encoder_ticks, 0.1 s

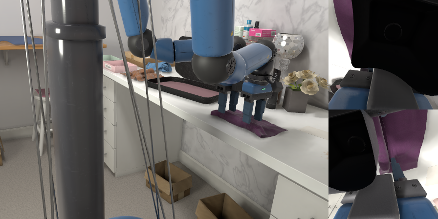R joints -21 6 92 0 -97 -70, 448 -75 795, 0 0 -100, 100 2 0, 45. L joints -26 7 90 1 -97 -64, 439 40 793, 0 -1 -100, -100 -1 0, 42. Torso joints 707. Base. Camera -302 -709 1126, 50 80 -32, 86 -51 6
1810,2114,3090,2048,942,1252,45,1755,2126,3070,2054,947,1325,42,707,0,0,2048

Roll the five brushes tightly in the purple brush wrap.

1815,2123,3094,2048,928,1247,26,1758,2134,3076,2052,938,1322,26,707,0,0,2048
